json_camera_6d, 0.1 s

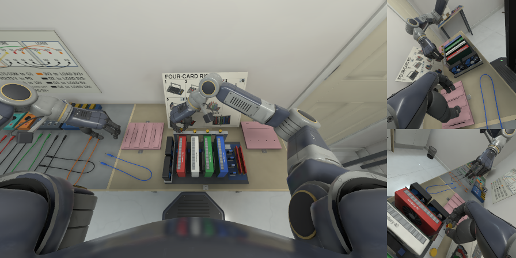R -52 -1 572, 0 54 84, -98 15 -9, 5, tips 15 37 124, 24 58 125, 6 57 125, -10 42 56, -22 42 51. L -333 27 502, 0 54 84, -98 15 -10, 39, tips 15 -20 124, 23 -73 125, 7 -74 125, -10 -40 66, -21 -39 59. Base. Head 0 57. Camera 646, 0 -54 -84
{"right": {"position": [-0.052, -0.001, 0.572], "rotation": [0.173, 0.830, -0.530, -0.985, 0.147, -0.091], "gripper": 0.005, "thumb": [0.015, 0.037, 0.124], "index": [0.024, 0.058, 0.125], "middle": [0.006, 0.057, 0.125], "ring": [-0.010, 0.042, 0.056], "little": [-0.022, 0.042, 0.051]}, "left": {"position": [-0.333, 0.027, 0.502], "rotation": [0.176, 0.831, -0.528, -0.984, 0.148, -0.096], "gripper": 0.039, "thumb": [0.015, -0.020, 0.124], "index": [0.023, -0.073, 0.125], "middle": [0.007, -0.074, 0.125], "ring": [-0.010, -0.040, 0.066], "little": [-0.021, -0.039, 0.059]}, "base": [0.000, 0.000, 0.000], "head": [-0.001, 0.999]}

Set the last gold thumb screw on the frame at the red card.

{"right": {"position": [-0.051, -0.001, 0.572], "rotation": [0.173, 0.830, -0.530, -0.985, 0.146, -0.092], "gripper": 0.000, "thumb": [0.016, 0.048, 0.121], "index": [0.023, 0.052, 0.123], "middle": [0.006, 0.052, 0.123], "ring": [-0.010, 0.043, 0.056], "little": [-0.021, 0.042, 0.052]}, "left": {"position": [-0.332, 0.027, 0.502], "rotation": [0.176, 0.831, -0.528, -0.984, 0.148, -0.096], "gripper": 0.039, "thumb": [0.015, -0.020, 0.124], "index": [0.023, -0.073, 0.126], "middle": [0.007, -0.073, 0.125], "ring": [-0.010, -0.040, 0.066], "little": [-0.021, -0.039, 0.060]}, "base": [0.000, 0.000, 0.000], "head": [-0.003, 0.998]}
